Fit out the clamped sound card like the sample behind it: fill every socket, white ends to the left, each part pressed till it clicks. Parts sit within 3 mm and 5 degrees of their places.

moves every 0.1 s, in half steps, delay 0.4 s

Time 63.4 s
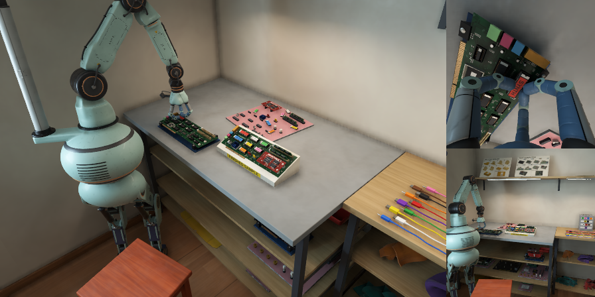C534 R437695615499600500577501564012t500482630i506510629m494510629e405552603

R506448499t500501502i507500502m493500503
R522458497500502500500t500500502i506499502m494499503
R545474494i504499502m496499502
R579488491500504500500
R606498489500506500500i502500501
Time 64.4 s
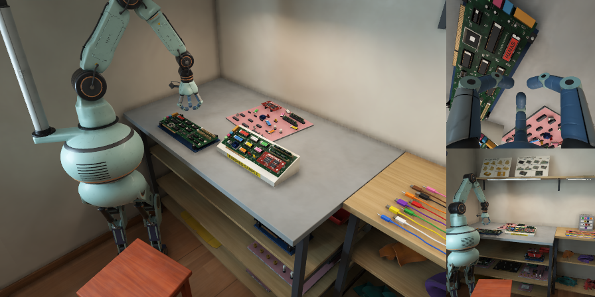C534 R454682613499600500578500562024t500480632i517510633m483510632e407549595

R632502484500506497500
R630502483500506497500
R629502484500506497500
R611506488500506497500
R592510491
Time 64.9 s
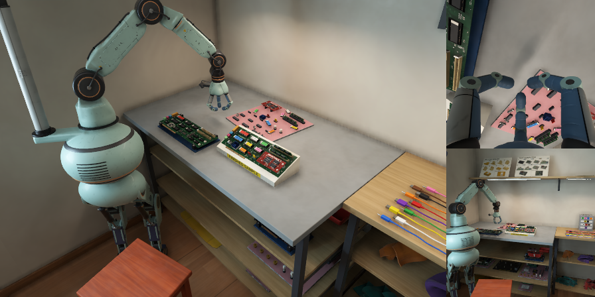C534 R490682608499600500582501557025t500480632i517510632m483510632e426564591

R556510495501502498500
R527506498501502498500
R510502500
R504502501
hold
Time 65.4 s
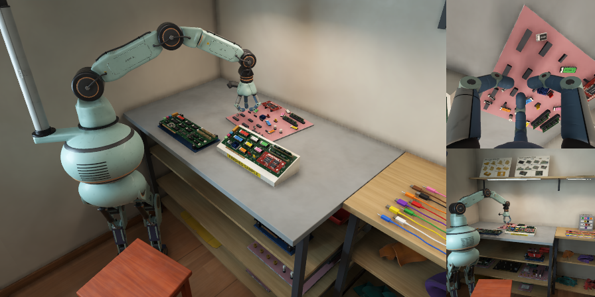C534 R521684604499600500585501553025t500480632i517510632m483510632e443589586

hold
hold
hold
B503497500
B506493500
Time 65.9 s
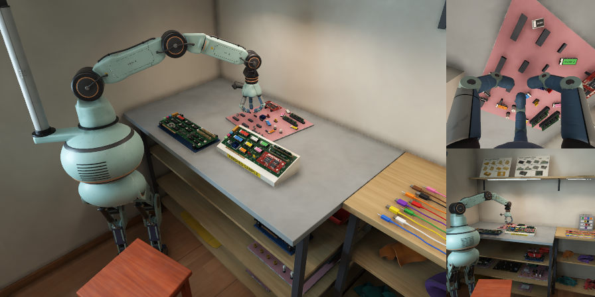C534 R525685604500600500585500552025t500480632i517510632m483510632e445594586

B507492500
hold
hold
hold
hold
hold
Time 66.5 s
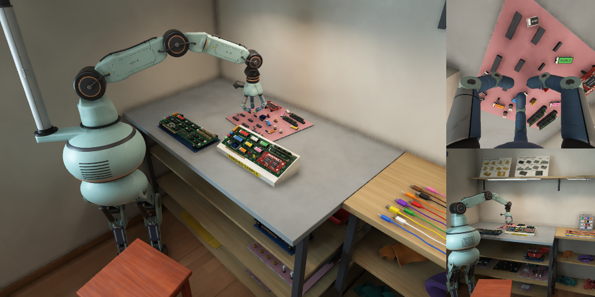C534 R527685606500600500585500553025t500480632i517510632m483510632e447594588

hold
hold
R494510501
R492524504
R488534506
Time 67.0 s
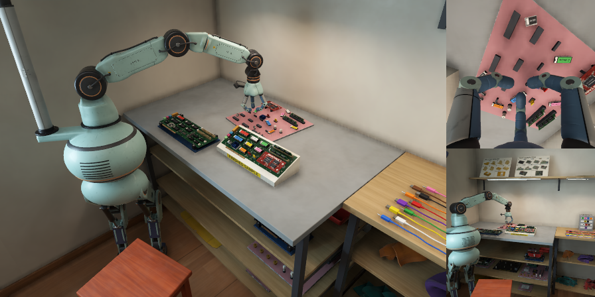C534 R527685606500600500585500553025t500480632i517510632m483510632e447594588

R486540505
R489542504
R493538502
R496528502
R499522502
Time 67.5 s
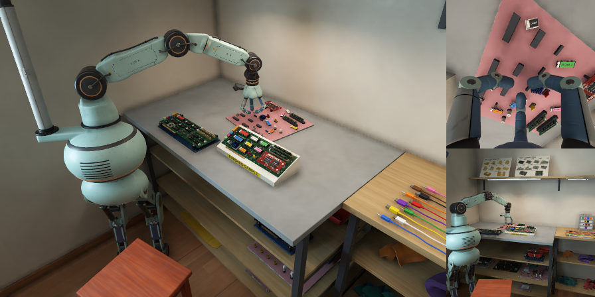C534 R526689607500600500585500552025t500480632i517510632m483510632e447594589

R500514500
R500508500
hold
hold
hold
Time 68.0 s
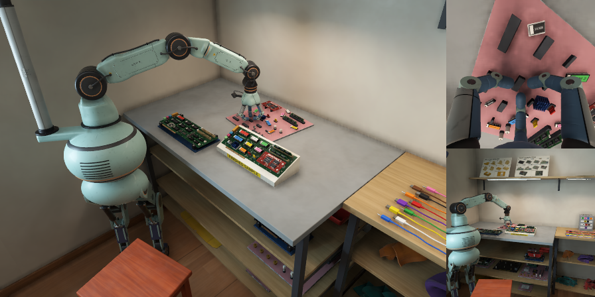C534 R524698608500600500585500553025t500480632i517510632m483510632e448598590

Rt500505500i496497500m504497500
hold
Rt500504500i496497500m504497500
Rt500504500i496498500m504497500
Rt500503498i494497496m506497496
Rt500512491i482490485m517490485
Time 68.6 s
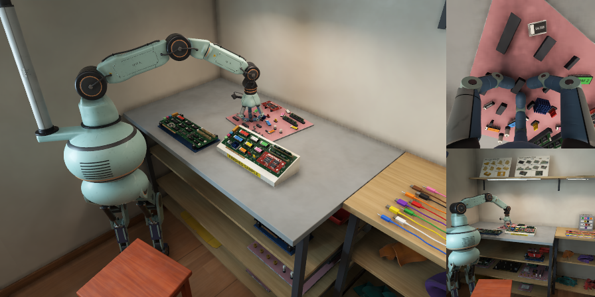C534 R524699608500600500585500553020t500482632i516509633m484509633e448599590

Rt500519484i474485472m524484474
R501500498t500521483i473484470
Rt500518487i477483476m513492490
Rt500511494i486489488m502500510
Rt500494506i508502507m484511519
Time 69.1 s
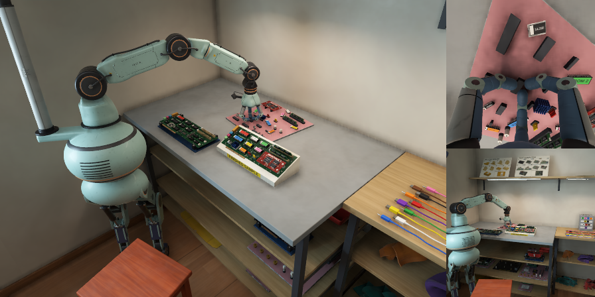C534 R524699608500600500585500553010t500485632i513508633m495507628e448599590

Rt500494505i509502506m484512517
hold
Ri505499502m487508513
R500500500m490505511
hold
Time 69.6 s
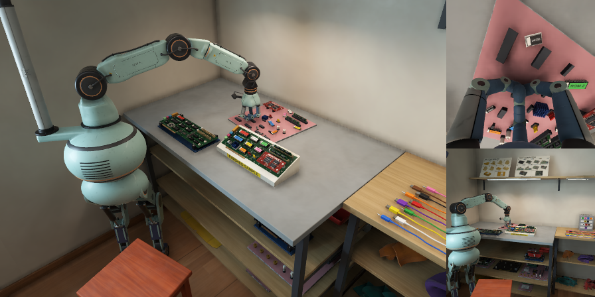C534 R524699608500600500585500553000t500492630i503506630m505496617e448599590

hold
hold
Rm498501501
Rt500492500i507504499m490505501
Rm488506502
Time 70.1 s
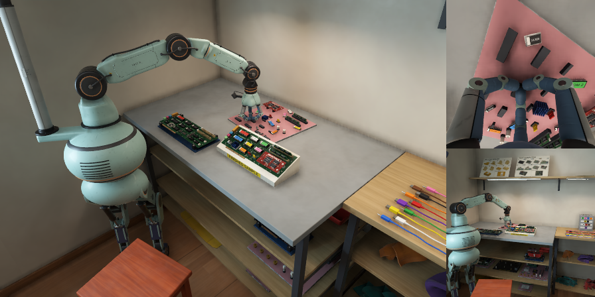C534 R524698608500600500585500552006t500489632i510506633m492505631e448598590

R500496500m489506502
R500484500m492505501
R500466500t500499500m497502500
R500448500m502499500
R499442502498506499500m504498500
R495450504498522499500
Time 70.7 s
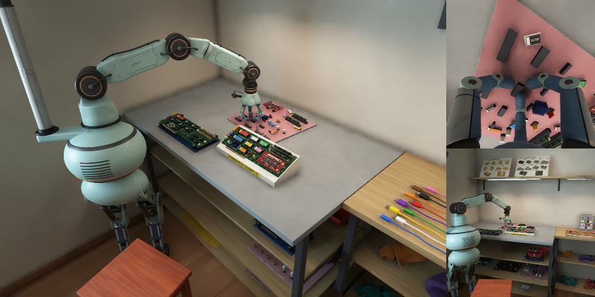C534 R524698608500600500585500553024t500481632i517510632m481511633e448598590

R490462507500540500500
R483482510500564500500
R479494514500586500500
R476500515500598500500
R475500516500602500500
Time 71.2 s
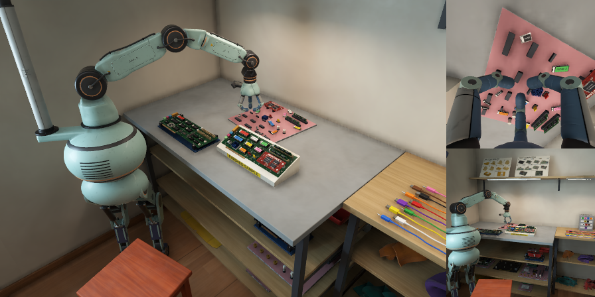C534 R523685608501600500591500543024t500480633i517510632m482510633e445590590

R474500518500606500500
R474500518500608500500
R474500515500606500500
R474500515500604500500
R474500518500606500500
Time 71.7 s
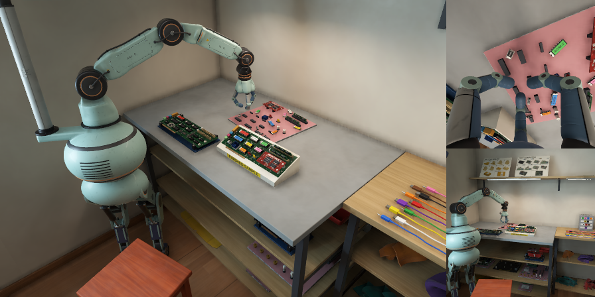C534 R517683612500600500591500460024t500480633i517510632m482510633e442584592

R475500516500598500500
R479500514500586500500
R486500509500564500500
R491500506500538500500
R495500504500518500500
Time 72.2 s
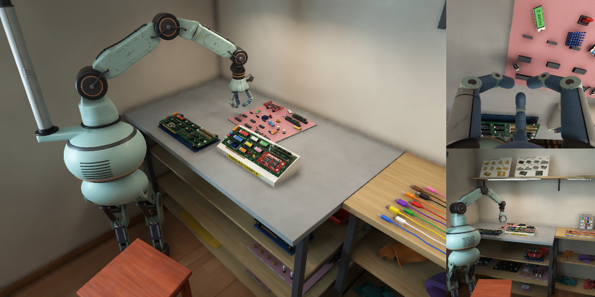C534 R510683617500600500516500401024t500480633i517510632m482510633e438579595

hold
R500500500500502500500
hold
hold
R506512502
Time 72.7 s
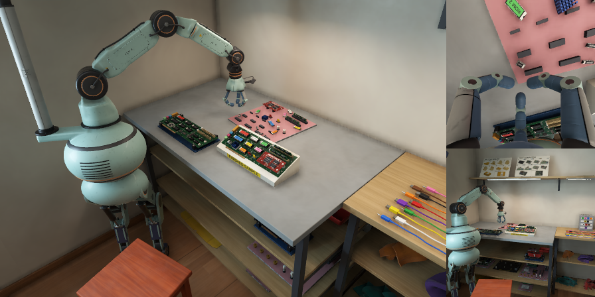C534 R507683619500600500474500404024t500480633i517510632m482510633e436576596

R510524503
R514534505500502500500
R514540505
R512540504
R508538503
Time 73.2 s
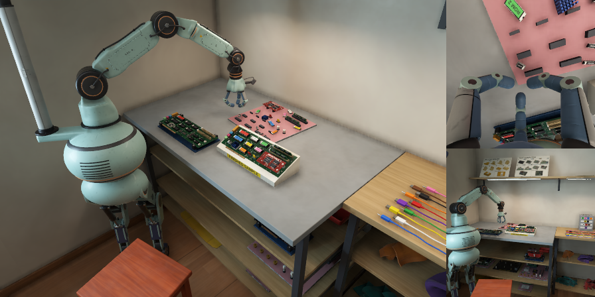C534 R508685619500600500473500404024t500480633i517510632m482510633e436577597

R504530501
R500520500
R498512499
R500508500
hold
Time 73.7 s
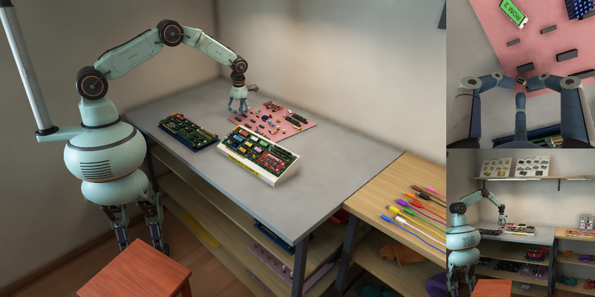C534 R511695620500600500472500404024t500480633i517510632m482510633e440586598

hold
hold
Rt500504500i496498500m504497500
hold
Rt500504500i496498500m504497500
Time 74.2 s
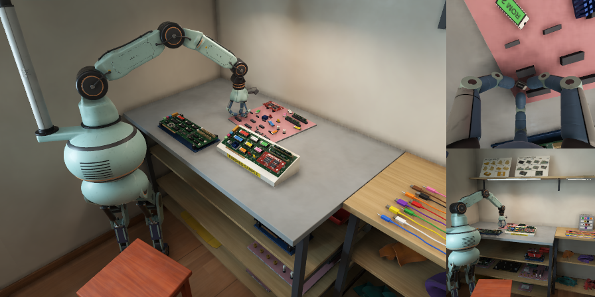C534 R511698620500600500472500404024t500480633i517510632m482510633e441588598

Rt500504500i496498500m505498500
Rt500504500i496498500m505498500
Rt500504500i496497500m505498500
Rt500504500i496497500m505497500
Rt500504500i496497500m505497500
Rt500505500i496498500m505497500
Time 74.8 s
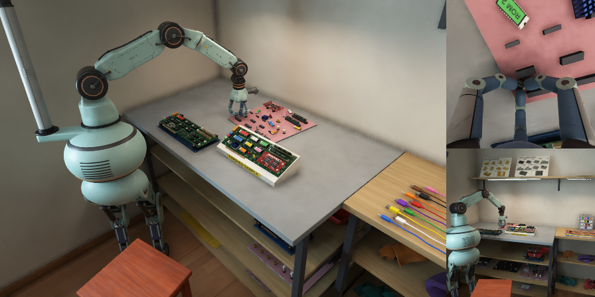C534 R511698620500600500472500404012t500486633i512507632m488507633e441588598

Rt500505500i496498500
Rt500501499i498499499m502499498
Rt500503498i495498497m505497497
Ri495497497
Rm505497497
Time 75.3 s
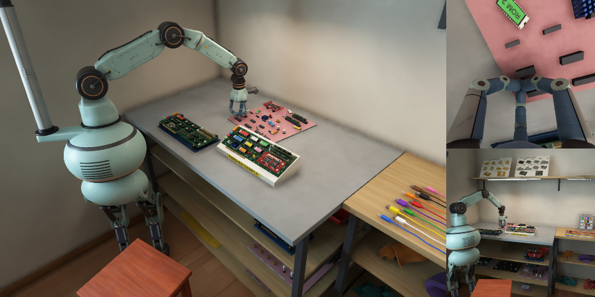C534 R511698620500600500472500404000t500492633i507504633m494504634e441588598

hold
R500498500i496498497
R500486500t500499499i499500498m501499498
R500470500t500493500i505503499m495503499
R501454498500502500500t500489499i509506499m490506499
R500446493499506502500t500491500i509505500
R506450472500522500500
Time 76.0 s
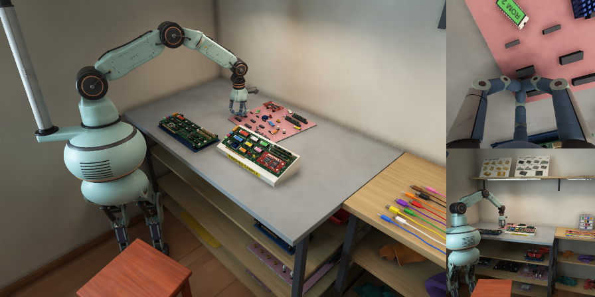C534 R511697620500600500472500404000t500492633i507504634m494503634e441588598

R512466447500542500500t500498500m497502500
R521482408500570500500i501501500
R526494385500590500500
R526500382500592500500
R522502397499580502500
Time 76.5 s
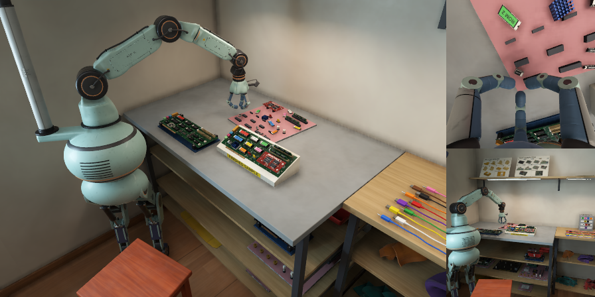C534 R511686618500600500465500406020t500481633i516509632m485509633e439581596

R516500432497552500500
R508500466498526499500
R503500490500510500500
R501500496
hold
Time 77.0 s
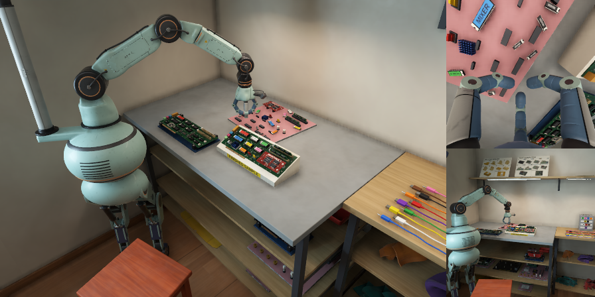C534 R517684590500600501411500455023t500481632i517510633m483510633e442578581

R500500500498500499500
hold
R499500502500500500500
Rt500497500i502501500m498501500
R501500498500494500500
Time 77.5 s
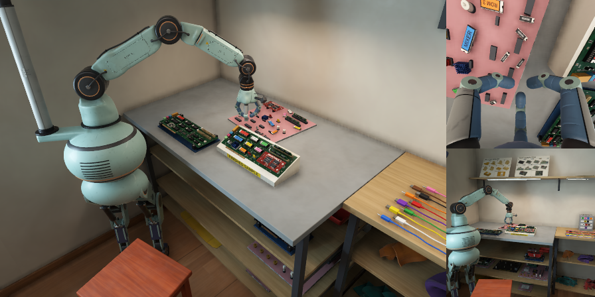C534 R519684585500600501406500466023t500481632i517510633m483510633e443578579

R504500498500484500500t500498500m498501500
R505500496500464500500
R508500493500444500500
R512500491500424500500
R516500489502408501500
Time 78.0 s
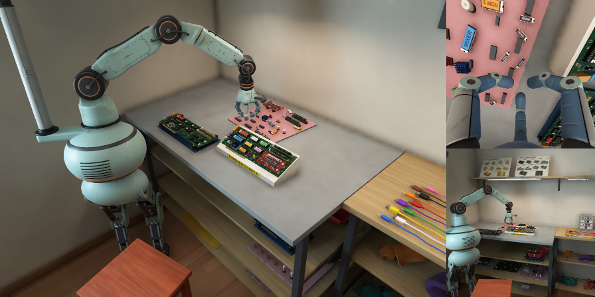C534 R519684585500600500406500465026t500478632i518510633m482510633e443578579

R516500489502402501500
R515500486500400500500
R514502488500398500500
R516500489500398500500
R516500489500398500500
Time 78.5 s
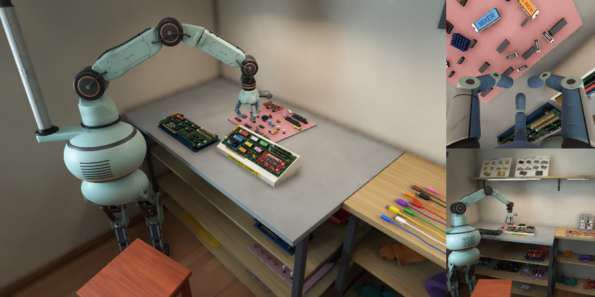C534 R521683583500600500442500419028t500478632i519511633m481511633e444581578

R514502488500400500500
R515502486500400500500
R515500486502400501500
R516500489502402501500
R516502489500402500500
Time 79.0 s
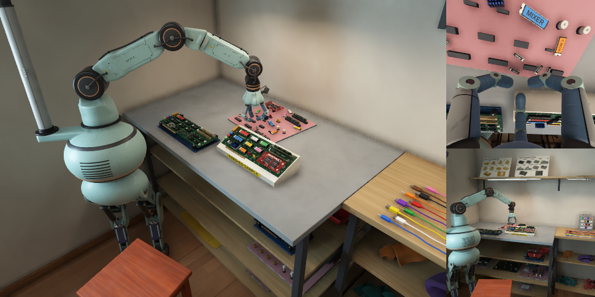C534 R525684580500600500532500405028t500478632i519511633m481511633e447584576

R513502490500414500500
R509500492500434500500
R505500496500458500500
R503500500500480500500
R501500498500492500500
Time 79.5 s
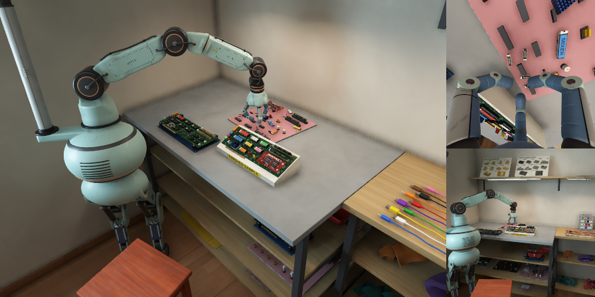C534 R530684577500600500595500470028t500478632i519511633m481511633e449589573

hold
R500500500
hold
hold
Rt500497505
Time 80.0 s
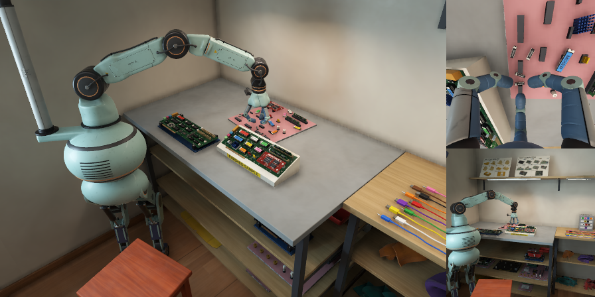C534 R531684575500600500600500505028t500478632i519511633m481511633e449591572

Rt500497506
Rt500497505
hold
Rt500499501
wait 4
R499510502
R496522505
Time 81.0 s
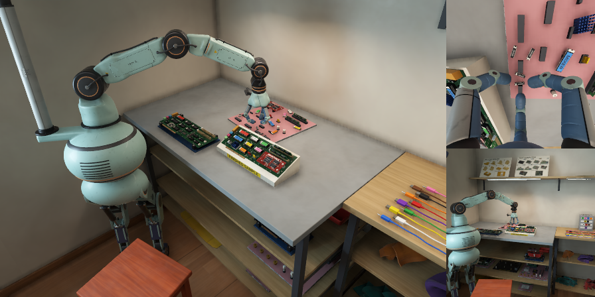C534 R531684575500600500600500505030t500474639i519511633m481511633e449591572

R496532509
R496536509
R497536508
R496534505
R499528502
R500518500
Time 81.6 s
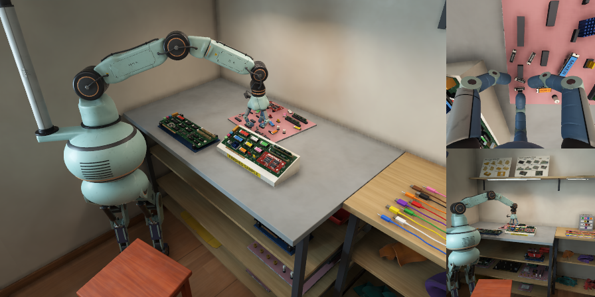C534 R530689577500600500600500505030t500474639i519511633m481511633e450592573

R500510500
R500506500
R501504506
R502502511
hold
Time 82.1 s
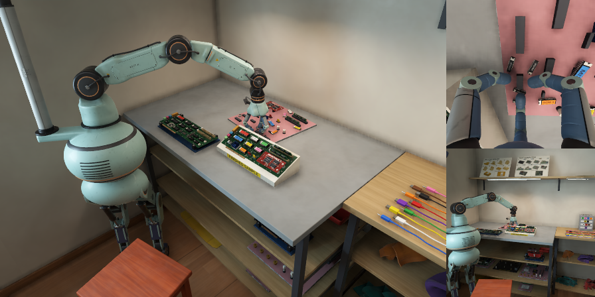C534 R530696577500600500600500505030t500474639i519511633m481511633e451597574

hold
R500494497
R500486497
R500478497
R500468500
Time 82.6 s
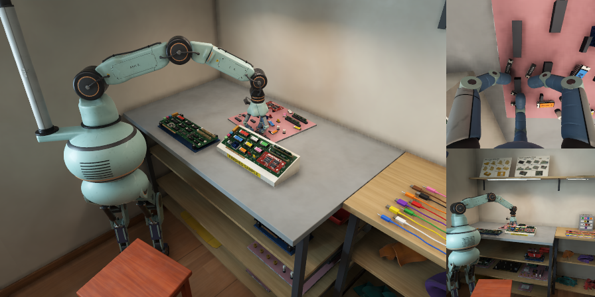C534 R530697579500600500600500505030t500474639i519511633m481511633e451598575

R500456500
R500450500500504500500
R497458500500518500500
R493476502500536500500
R491488506500562500500
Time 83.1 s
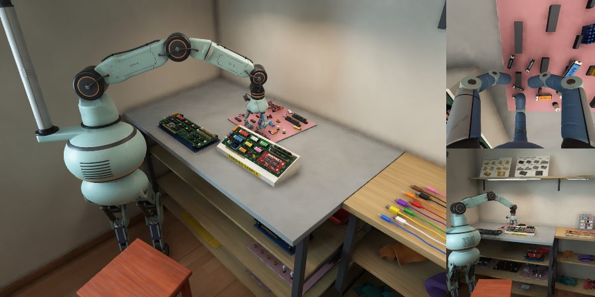C534 R530691579500600500600500505030t500474639i519511633m481511633e450594574

R488498509500586500500
R487500508500600500500
R484500508500606500500
R486500509500608500500
R486500509500608500500
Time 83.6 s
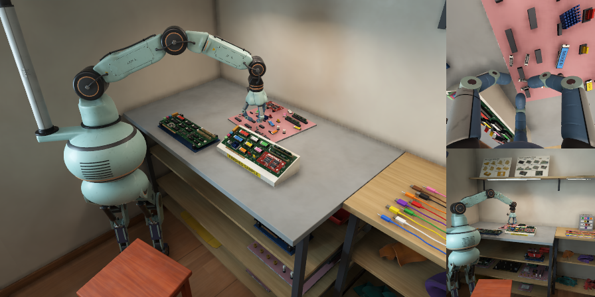C534 R528683579500600500595500469030t500474639i519511633m481511633e448588575

R484500511500610500500
R484500511498608499500
R484500511498610499500
R484500508500610500500
R485500506500608500500
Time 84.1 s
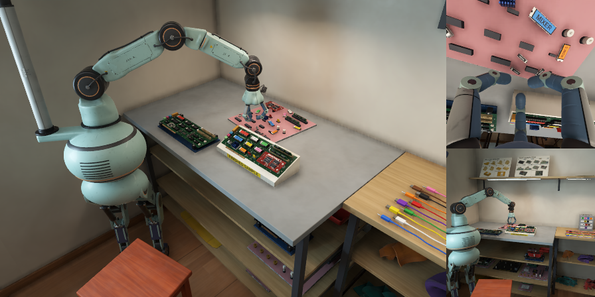C534 R524683582500600500525500403030t500474639i519511633m481511633e446584576

R486500509500606500500
R487500508500592500500
R490500507500574500500
R494500505500546500500
R499500502500522500500
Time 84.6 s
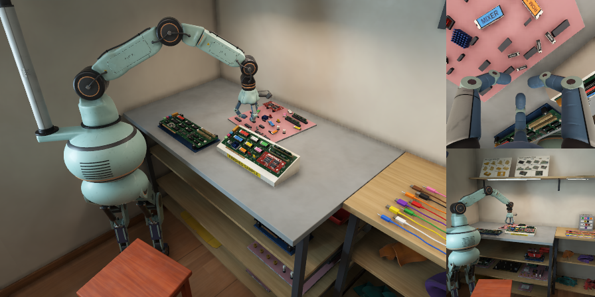C534 R520684584500600500430500428030t500474639i519511633m481511633e444580578

R500500500500508500500
hold
hold
R502510497t500507494i498499500m502499500
R508522493
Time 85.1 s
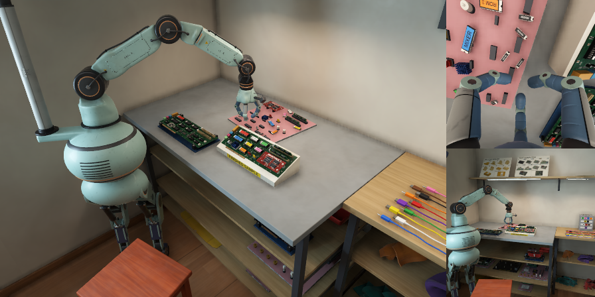C534 R518684585500600500405500469030t500474639i519511633m481511633e443578579

R510534490499498502500t500505495
R511540488499496502500
R509540492
R505538494501498498500
R502530497
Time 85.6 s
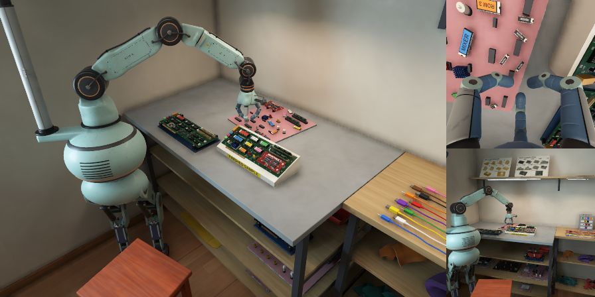C534 R519687585500600500405500469024t500480634i517510633m483510633e444580579

R501520498
R500512500
R500506500
R500504500
hold
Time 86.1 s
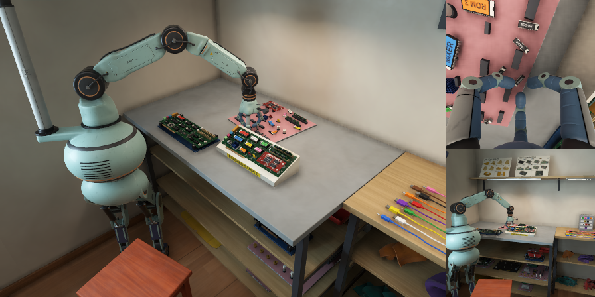C534 R521696583500600500406500467023t500481633i517510633m483510633e447587578

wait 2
Rt500504500i496498500m504498500
hold
Rt500504500i496497500m504497500
Rt500504500i496497500m504497500
Rt500504500i496497500m504497500
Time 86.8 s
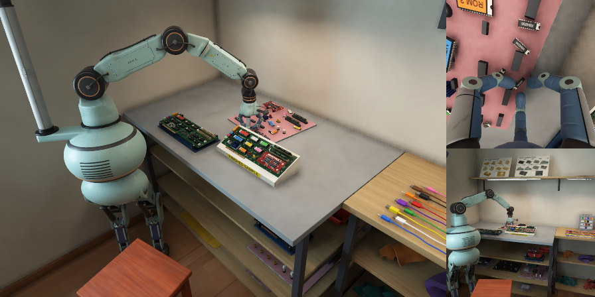C534 R521698583500600500406500467023t500481633i517510633m483510633e448588578

Rt500504500i495498500m505498500
Rt500505500i495498500m505498500
Rt500505500i495498500m505498500
Rt500505500i495497500m505497500
Rt500501499i499499499m501499499
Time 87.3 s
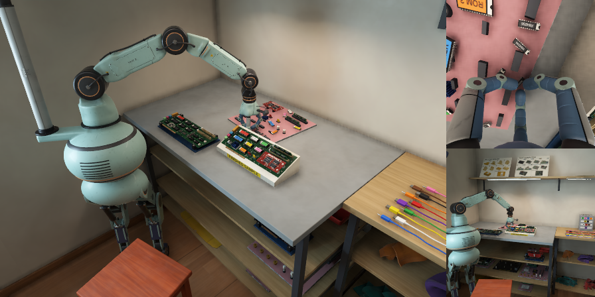C534 R521698583500600500406500467009t500487633i511506633m489506633e448588578

Rt500503498i496498497m504498497
Ri496497497m504497497
hold
hold
R500484500t500501499i497499498m503499498
R500468500t500495500i503502499m497502499
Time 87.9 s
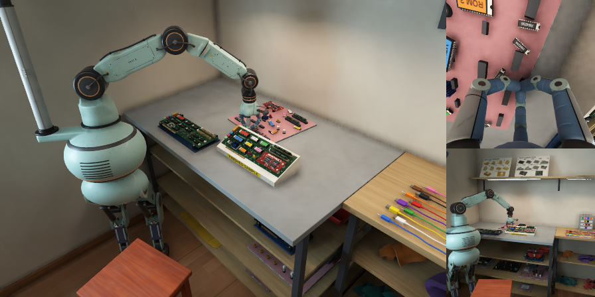C534 R521698583500600500406500467000t500492633i507504634m493504634e448588578

R500452500t500488501i510506499m490506499
R499446504t500487501i512507499m488507499
R503450520500496500500t500491499
R507466540499492502500
R514482568499488502500t500499499
R516498592500484500500
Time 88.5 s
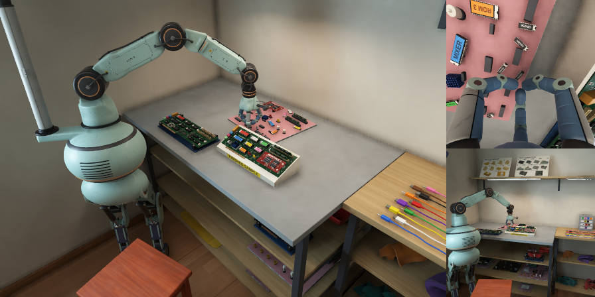C534 R521690583500600500406500467013t500484634i512507632m488507632e446585578

R520502607500480500500
R520502610500480500500
R517500595501484498500
R513500577503486500500
R508500549
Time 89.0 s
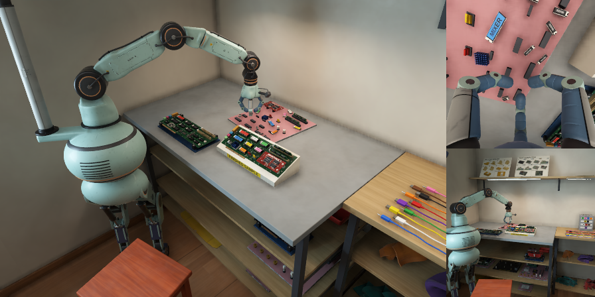C534 R524684600500600500410500457028t500478632i519511632m481511632e445586584

R505502524500496500500
R504500508
hold
hold
hold
